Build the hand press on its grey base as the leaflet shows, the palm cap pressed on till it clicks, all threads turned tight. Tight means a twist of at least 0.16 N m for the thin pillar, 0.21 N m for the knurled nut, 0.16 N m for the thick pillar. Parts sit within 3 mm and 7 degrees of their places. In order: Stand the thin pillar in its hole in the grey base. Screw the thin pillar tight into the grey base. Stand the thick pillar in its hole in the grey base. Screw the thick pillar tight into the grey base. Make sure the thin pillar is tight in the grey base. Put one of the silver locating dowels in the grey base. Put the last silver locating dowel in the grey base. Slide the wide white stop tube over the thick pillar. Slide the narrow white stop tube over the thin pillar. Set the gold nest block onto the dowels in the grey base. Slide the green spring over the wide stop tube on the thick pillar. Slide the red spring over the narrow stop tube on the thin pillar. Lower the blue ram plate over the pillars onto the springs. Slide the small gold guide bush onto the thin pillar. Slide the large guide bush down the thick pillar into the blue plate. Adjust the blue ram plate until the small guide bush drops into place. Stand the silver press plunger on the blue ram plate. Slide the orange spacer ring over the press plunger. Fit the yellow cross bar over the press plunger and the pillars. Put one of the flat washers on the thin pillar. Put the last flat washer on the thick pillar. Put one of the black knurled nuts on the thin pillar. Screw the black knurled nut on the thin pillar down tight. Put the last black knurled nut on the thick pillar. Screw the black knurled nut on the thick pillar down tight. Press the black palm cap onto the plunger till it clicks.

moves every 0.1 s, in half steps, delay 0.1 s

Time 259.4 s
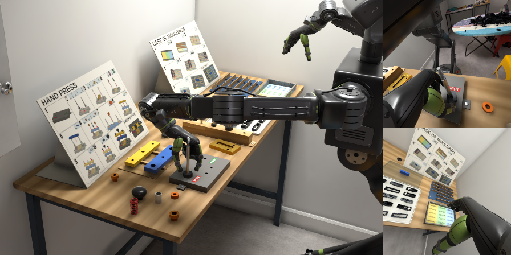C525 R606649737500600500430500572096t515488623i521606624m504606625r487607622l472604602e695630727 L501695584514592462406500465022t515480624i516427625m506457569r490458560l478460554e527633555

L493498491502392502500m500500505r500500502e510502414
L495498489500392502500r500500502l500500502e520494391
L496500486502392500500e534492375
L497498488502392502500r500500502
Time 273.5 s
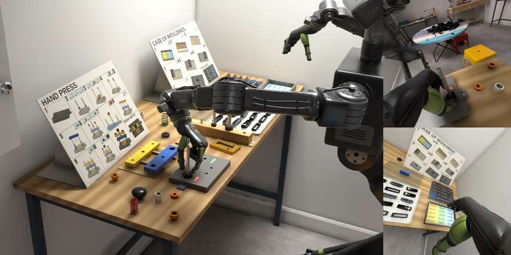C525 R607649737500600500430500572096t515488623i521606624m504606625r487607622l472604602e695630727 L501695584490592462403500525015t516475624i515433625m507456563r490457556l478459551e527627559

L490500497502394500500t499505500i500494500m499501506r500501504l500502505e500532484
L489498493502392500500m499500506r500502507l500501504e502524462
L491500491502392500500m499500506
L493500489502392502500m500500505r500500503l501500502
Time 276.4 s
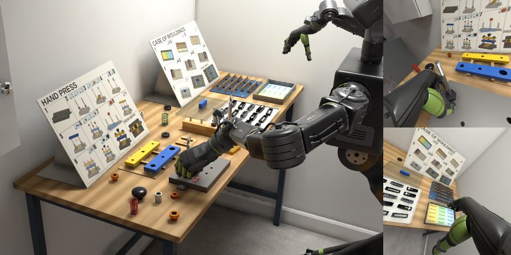C525 R607649736500600500430500572096t515488623i521606624m504606625r487607622l472604602e695630727 L501698582487592538596501529023t515480624i515426625m506456574r490459566l479461560e554631501

L498504502498502496500
L500502502500504498500t500496500i500505500
L500500498500506498500t500497500i500505500
L500498498500512500500t500497500i500505500
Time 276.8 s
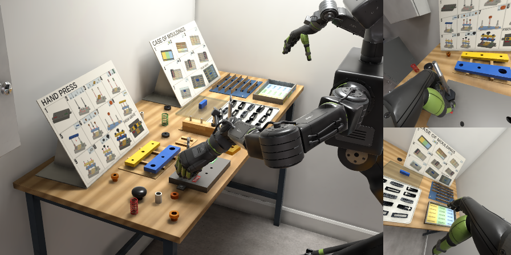C525 R606649736500600500430500572096t515488623i521606624m504606625r487607622l472604602e695630727 L501698582490592537596500527017t516476624i515431625m506456574r490459566l479461560e554631501

L498498498500520500500t499497500i500506500
L496500500500542498500t500496500i500500499
L496500500500560498500t500499500
L496500498502562500500t500493498i501511497m500500499r500500499l500500499
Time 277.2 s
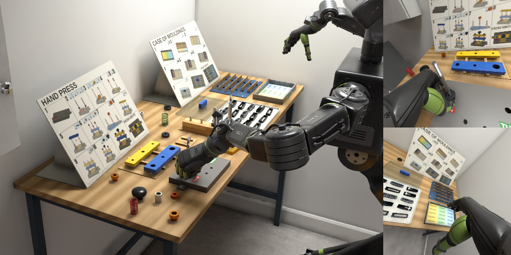C525 R607649736500600500430500572096t515488623i521606624m504606625r487607622l472604602e695630727 L501698582500593538600499504014t516473624i515432626m506456574r490459566l479461560e558631497

L494498499502558500500t501485496i503520495m500500497r500500497l500500497
L494496501500552500500t501479493i504526492
L496498500500550500500m500500497r500500497l501500497
L496498500502548500500t501479493m500500497r500500497l501499497
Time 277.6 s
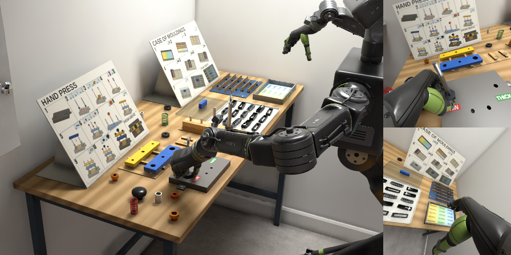C525 R606649736500600500430500572096t515488623i521606624m504606625r487607622l472604602e695630727 L500698582515592535593498464012t516472624i515435625m506456571r490459564l479461557e559631497

L496498500502548500500m500500497r500500497
L496498502500550500500m500500497r500500497l500500498
L496498502500554502500t501478493m500500497r500500497l500500498
L496498502500558502500
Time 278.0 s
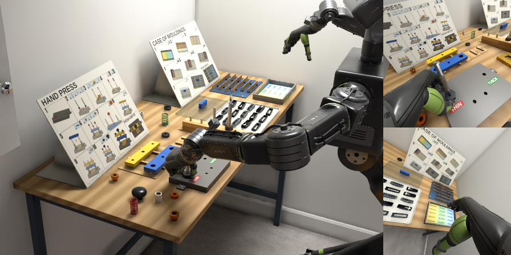C525 R607649736500600500430500572096t515488623i521606624m504606625r487607622l472604602e695630727 L500699582527592528575499434012t516473624i515435625m506456568r490460560l479460554e554631501

L498496504502560500500m500500497r500499497l500499498
L498496504502560500500e455504545
L498496504500558500500
L500496502500538500500i504522492m500499498r499499499l500499499
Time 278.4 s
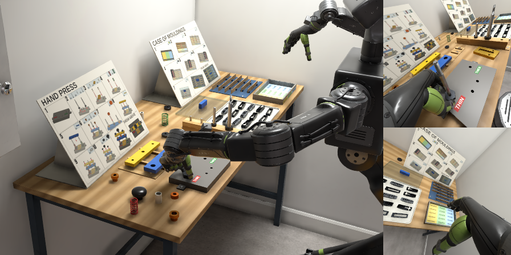C525 R606648736500600500430500572096t515488623i521606624m504606625r487607622l472604602e695630727 L500699582536592516541500409012t516473624i515435625m507456564r490459557l479459552e545632510

L500496500
hold
L502496500r500499499
Lt501483495i502517495
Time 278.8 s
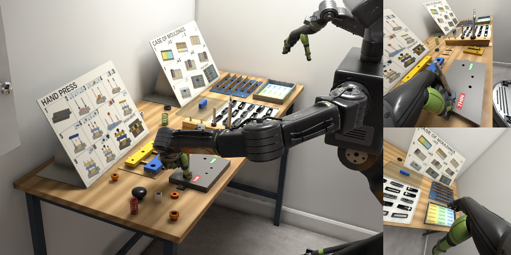C525 R606649736500600500430500572096t515488623i521606624m504606625r487607622l472604602e695630727 L499699582538592512531500405012t516473624i516435625m506455563r490458557l478459551e544633511

Lt500494499i500506499
Lt500501500i500499500r500501500
Lt500503500i500497500
Lt501505500i501495500
Lt500506500i500493500m500501505r500501502l500501504
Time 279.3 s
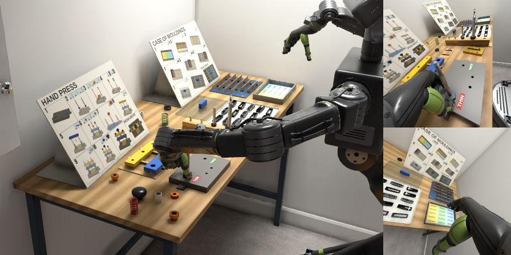C525 R606649736500600500430500572096t515488623i521606624m504606625r487607622l472604602e695630727 L499699582538592512530500405017t515476624i516433626m506455563r490458556l478459551e544632511

Lm500502507r500501506l500501503
Lt499502500i499497500m500501508l501502506
Lm500500506l500500503
Lm500500504r500500502l500500503
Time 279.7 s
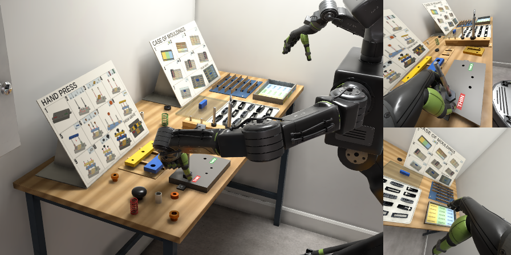C525 R606649736500600500430500572096t515488623i521606624m504606625r487607622l472604602e695630727 L499699582538592512530500405024t515480624i516426626m507457570r490460562l479460556e544632511

Lm500500503r500500502l500500502
Lr500500502
Lr500500502
Lr500500502l500500501
hold
L502496498500494500500
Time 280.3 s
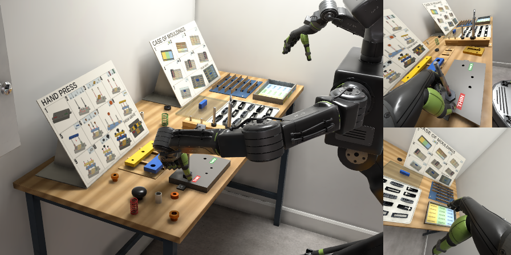C525 R606649736500600500430500572096t515488623i521606624m504606625r487607622l472604602e695630727 L500699582538592512530500405024t515480624i515426626m507457574r490460565l478460559e544632511

L502494498500488502500l501501501
hold
hold
hold
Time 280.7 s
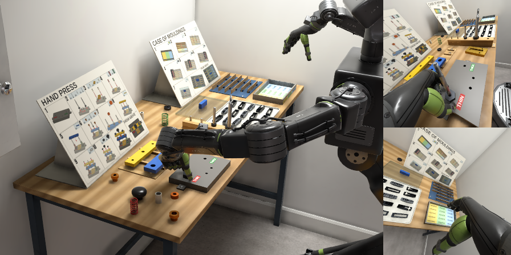C525 R606649736500600500430500572096t515488623i521606624m504606625r487607622l472604602e695630727 L500698582536592514535500406024t515480624i515426626m507457574r490460566l479461560e546632510

hold
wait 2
L502496500
hold
hold
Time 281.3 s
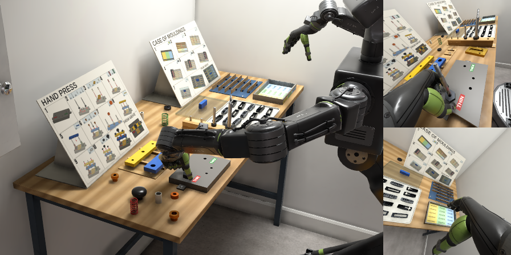C525 R606649736500600500430500572096t515488623i521606624m504606625r487607622l472604602e695630727 L500698582536592514535500406024t515480624i515426626m507457574r490460566l479461560e546632509

L500498498
hold
L500500498500498500500
L502502498500486498500
L502502498500474498500
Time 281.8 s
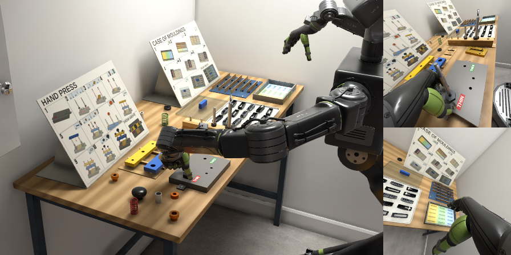C525 R606649736500600500430500572096t515488623i521606624m504606625r487607622l472604602e695630727 L500698582536592514537500407024t515480624i515426626m507457574r490460566l479461560e546632509

L502500498500480500500
hold
hold
hold
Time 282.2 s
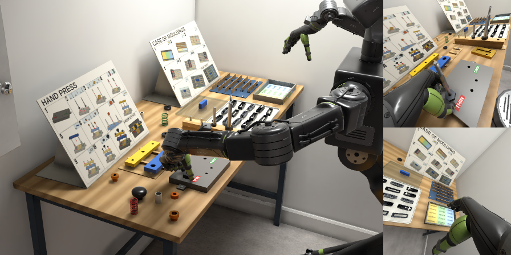C525 R606649736500600500430500572096t515488623i521606624m504606625r487607622l472604602e695630727 L500698582535592518547500412024t515480624i515426626m507457574r490460566l479461560e548632506

Lt500495500i500507500
hold
Lt500495500i500507500
Lt500496500i500507500
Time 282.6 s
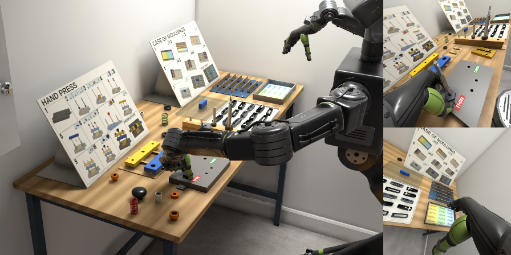C525 R606649736500600500430500572096t515488623i521606624m504606625r487607622l472604602e695630727 L500698582535592518547500412016t515476624i515432626m507457574r490460566l479461560e548632506

Lt500496500i500502499
Lt500496500
Lt500499500i500506499
Lt501485495i503521494m500500499r500500499l500499498
Lt503470488i506535486m500500497r500500497l500500497
Lt505460481i509543477l501500497
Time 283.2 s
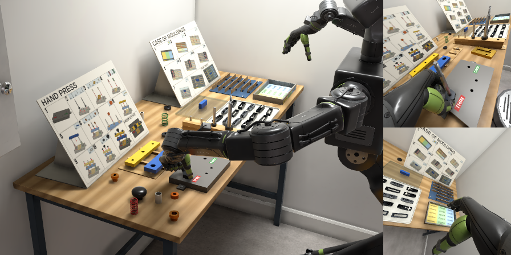C525 R606649736500600500430500572096t515488623i521606624m504606625r487607622l472604602e695630727 L500698582535592518547500412011t515472624i515435626m507456573r490460565l479461558e548632507

L500498498500508500500m500500497r500500497l501500497
L500498500500524500500m500500497r500500497
L500500502500534502500t504462482m500500497l500500498e471500531
L500500502500538500500m500500497r500500497l500500498
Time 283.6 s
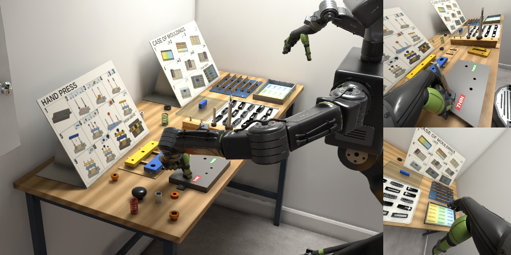C525 R606648736500600500430500572096t515488623i521606624m504606625r487607622l472604602e695630727 L500698582537592513534500406010t516471624i515435626m507456569r490460561l479461555e545632510

L500500502500540500500
L500500504500540500500m500500497r500499497l500499498
L500498504500540500500
L500498502500540500500m500500497l500499498
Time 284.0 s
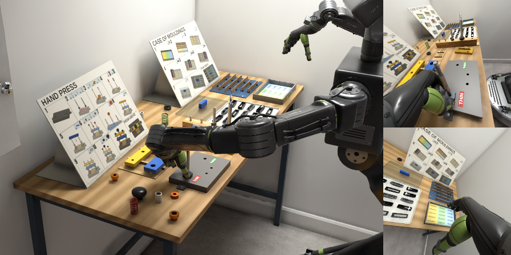C525 R606649736500600500430500572096t515488623i521606624m504606625r487607622l472604602e695629727 L499698582539592502505500400010t517471624i515435626m507456566r490459558l479460553e539634519

L502500502500540500500m500500497r499499498
L502500504500538500500e473500549
L502498502500534500500
L504498502500524500500t499462481m500499499r500498499l500499499
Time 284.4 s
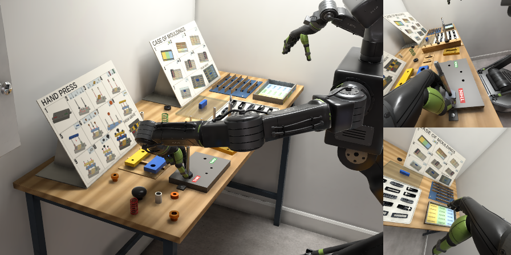C525 R606649736500600500430500572096t515488623i521606624m504606625r487607622l472604602e695630727 L499699583538592492478500402010t520471624i515436626m507456563r490458556l478459551e534634529

L504498500500516500500
L504498500500514500500
L504498500500514500500
L506502497498514500500t500468484
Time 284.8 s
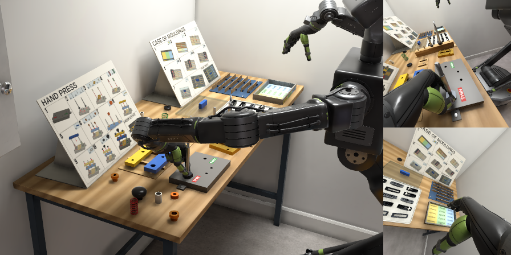C525 R606649736500600500430500572096t515488623i521606624m504606625r487607622l472604602e695630727 L499698583537592488468500405004t521466622i515437625m507455562r490457556l478458551e532634532

L504502498500514500500
L504502498500514500500
L506502495500514500500
L506502495500514500500i508538479
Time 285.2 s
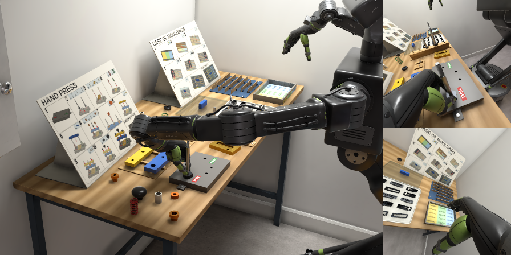C525 R606649737500600500430500572096t515488623i521606624m504606625r487607622l472604602e695630727 L499698584536592484459500409004t522466623i515438625m507455562r490457556l478458551e531635536

L506502495500514500500
L506502495498514500500
L503506494498520502500
L500498498500498500500
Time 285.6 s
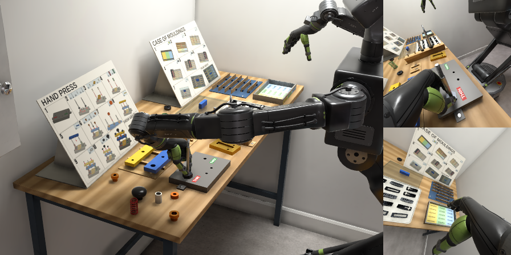C525 R607649737500600500430500572096t515488623i521606624m504606625r487607622l472604602e695630727 L500698584534592481449501414004t522468623i516442624m507455562r490457556l478458551e530635539

hold
L500500496
hold
hold
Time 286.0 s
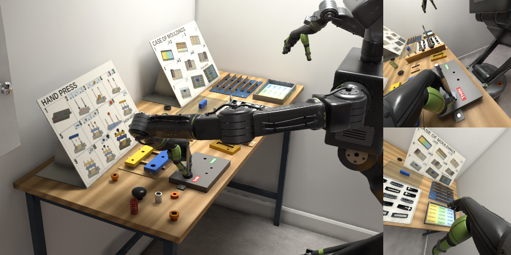C525 R606649736500600500430500572096t515488623i521606624m504606625r487607622l472604602e695630727 L500698584535592483453501412004t520468623i516442624m507455562r490457556l478458551e530636538

Lt500466483i507534480
Lt498475489i504523488m500500502r500501502l500501501
Lt496497498i501501498m499501505r500501503l501501503
Lt494513501i499485501m499501510r500502508l501502507
Lt493515501i498482501m500501506r500501505l501501505
Lt493518502i498480502m500500503l500501503
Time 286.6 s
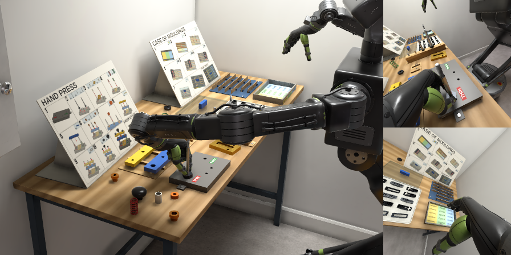C525 R606649736500600500430500572096t515488623i521606624m504606625r487607622l472604602e695630727 L499698584535592483453501412008t520469623i516435624m506457569r490459561l479460555e530635538

Lt493517501i499492500m500500502r500500502l500500502
Lt498506500i500499500m500500504
L500496500t501498500i500503500r500500502
L502488500r500500502l500500502
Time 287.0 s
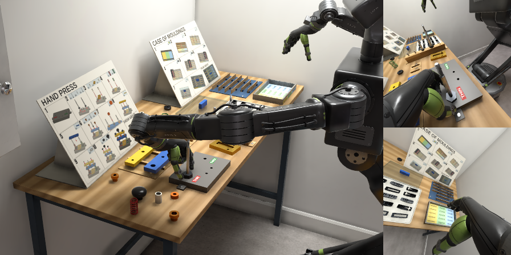C525 R606649736500600500430500572096t515488623i521606624m504606625r487607622l472604602e695630727 L499698584535592482453501412031t513486624i515423625m506457573r490459564l478461558e530636538

L502476500
L502462498t501498500r500501501
L502448498
L502428498e503466492
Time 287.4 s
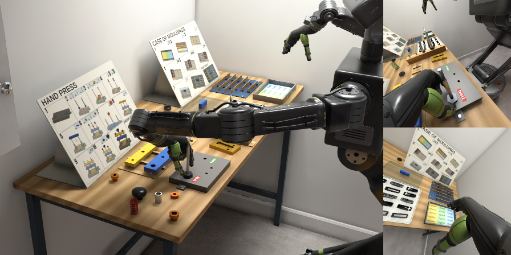C525 R606649736500600500430500572096t515488623i521606624m504606625r487607622l472604602e695630727 L499692584535592482453501412027t515482624i515425625m506457574r490459566l478461560e531633536

L502408498e505454491
L504398498
L504398498
L502410498
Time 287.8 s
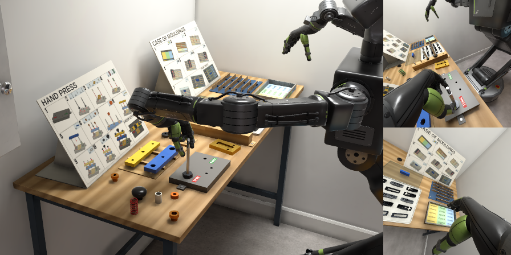C525 R606649736500600500430500572096t515488623i521606624m504606625r487607622l472604602e695630727 L499673584535592482453501412026t515482624i515425625m506457574r490460566l478461560e532624535

L502430500
L502462500
L502486500
hold
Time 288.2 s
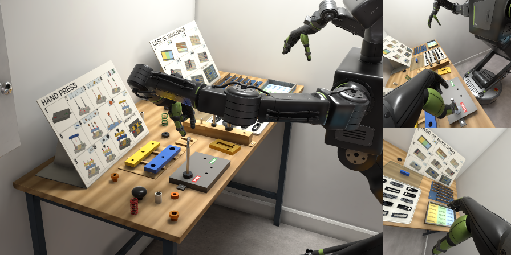C525 R606649736500600500430500572096t515488623i521606624m504606625r487607622l472604602e695630727 L499661584535592482453501412026t515482624i515425625m506457574r490460566l478461560e532620535

hold
L503472492502496500500e507482491
L508448485502486502500
L515454470503462508500
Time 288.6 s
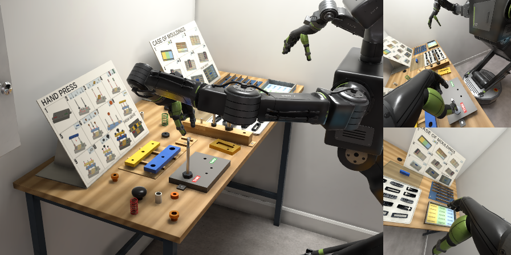C525 R606649736500600500430500572096t515488623i521606624m504606625r487607622l472604602e695630727 L500657583535592484455501410026t515482624i515425625m506457574r490460566l478461560e533617533

L521476455501436512500
L526488443502422514500
L528492442502422516500
L528492446500422516500
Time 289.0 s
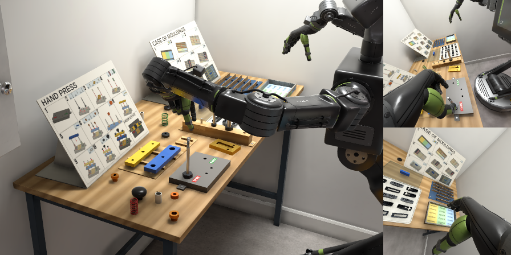C525 R606649736500600500430500572096t515488623i521606624m504606625r487607622l472604602e695630727 L504652574530595500500500400026t515482624i515425625m506457574r490460566l478461560e550620506

L529492450498422514500
L531492452493422513500
L529494452491422511500
L529494454489422509500
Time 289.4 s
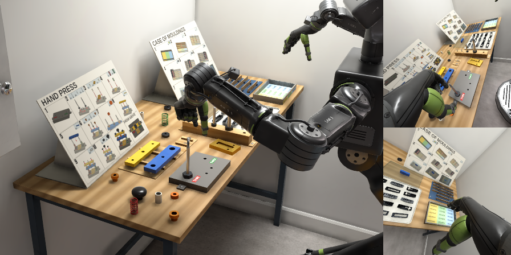C525 R607648736500600500430500572096t515488623i521606624m504606625r487607622l472604602e695630727 L509651564515598510555500416026t515482624i515425625m506457574r490460566l478461560e569630491

L527494455489422509500
L525494455487422508500e535528488
L523494457484424504500e513516494
L520494463486434502500
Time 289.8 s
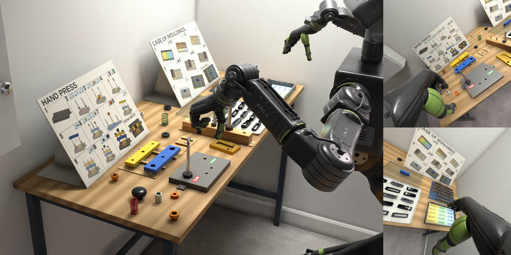C525 R607648736500600500430500572096t515488623i521606624m504606625r487607622l472604602e695630727 L515650554502600507592500460026t515482624i515425625m506457574r490460566l478461560e577636487

L515496472490448501500
L506498485494472499500
L502498496496490498500
hold
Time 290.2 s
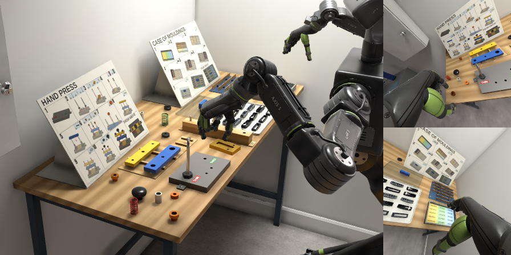C525 R607648736500600500430500572096t515488623i521606624m504606625r487607622l472604602e695630727 L517649548500600501599500490026t515482624i515425625m506457574r490460566l478461560e577636487

L498500500
hold
hold
L498500502
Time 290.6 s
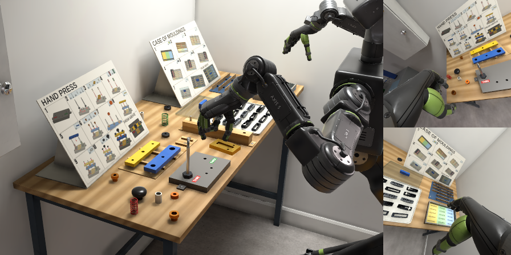C525 R607648736500600500430500572096t515488623i521606624m504606625r487607622l472604602e695630727 L517649548500600501600500490026t515482624i515425625m506457574r490460566l478461560e577635487

L498502502
hold
hold
hold
B501503500
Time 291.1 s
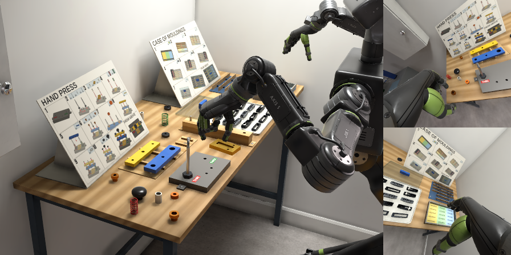C525 R607648736500600500430500572096t515488623i521606624m504606625r487607622l472604602e695630727 L517649549500600501600500490026t515482624i515425625m506457574r490460566l478461560e577635487

B505513500
B509527500
B514540500
B517549500
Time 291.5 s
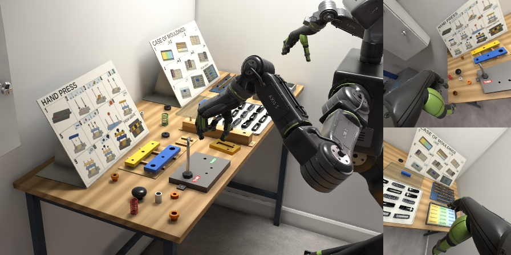C525 R602649732499600499430500572096t515488623i521606624m504606625r487607622l472604602e687630720 L512648544500600500600500490026t515482624i515425625m506457574r490460566l478461560e569636479

B519555500
B520557500
B519555500
B516548500
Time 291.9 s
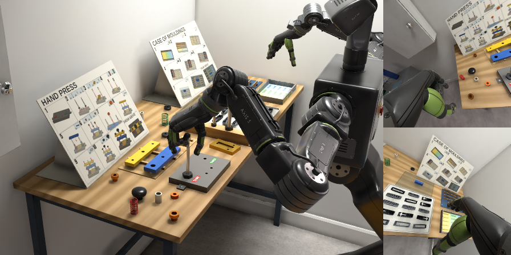C525 R583648712500600500430500572096t515488623i521606624m504606625r487607622l472604602e669630702 L494649525500600501600500490026t515482624i515425625m506457574r490460566l478461560e551635461

B513538500
B509525500
B504511500
hold
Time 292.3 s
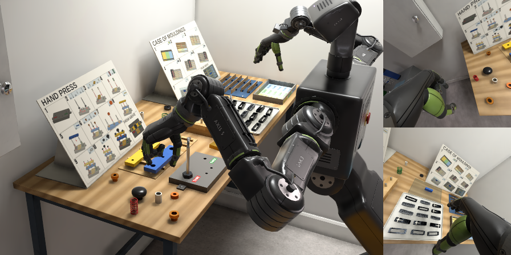C525 R572648701500600500430500572096t515488623i521606624m504606625r487607622l472604602e661630693 L482650513500600501600500490026t515482624i515425625m506457574r490460566l478461560e542635453

hold
hold
hold
hold
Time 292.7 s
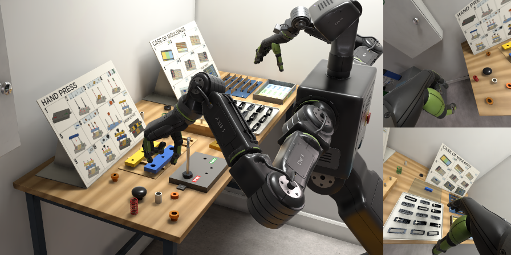C525 R574649702499600500430500572096t515488623i521606624m504606625r487607622l472604602e661630693 L484649515500600500600500490026t515482624i515425625m506457574r490460566l478461560e543635453

hold
hold
hold
E499499
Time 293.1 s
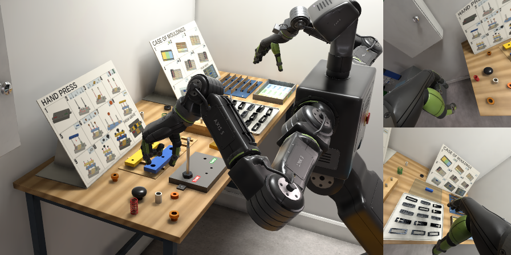C525 R573648702500600500430500572096t515488623i521606624m504606625r487607622l472604602e661630693 L483649514500600501600500490026t515482624i515425625m506457574r490460566l478461560e543635453

E484493
E458483
E434473
E427470
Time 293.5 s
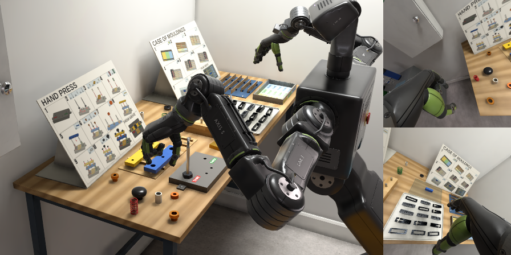C525 R573648702500600500430500572096t515488623i521606624m504606625r487607622l472604602e661630693 L483649514500600501600500490026t515482624i515425625m506457574r490460566l478461560e543635453

E444476
hold
hold
hold
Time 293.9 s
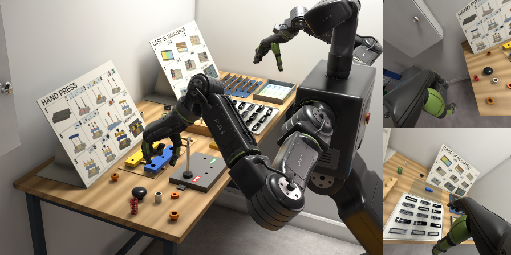C525 R573648702500600500430500572096t515488623i521606624m504606625r487607622l472604602e661630693 L483649514500600501600500490026t515482624i515425625m506457574r490460566l478461560e543635453

hold
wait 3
R497500499
R495500494496498502500
R489500485494496505500
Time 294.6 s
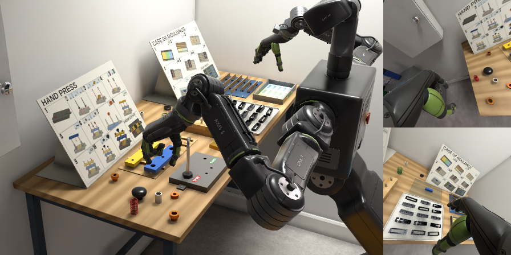C525 R573649702499600500430500572096t515488623i521606624m504606625r487607622l472604602e661630693 L483649514500600501600500490026t515482624i515425625m506457574r490460566l478461560e543635453

R483502477488494508500
R476502467483492510500
R470500456477490513500
R466498447473490517500
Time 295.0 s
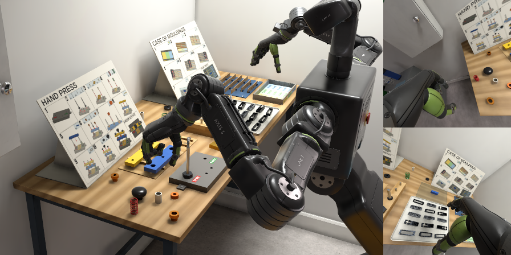C525 R568649695493599490427502568096t515488623i521606624m504606625r487607622l472604602e660630694 L483649514500600501600500490026t515482624i515425625m506457574r490460566l478461560e543635453

R462496438467488520500
R461490428461488521500
R461480419454490524500
R461470414448490525500
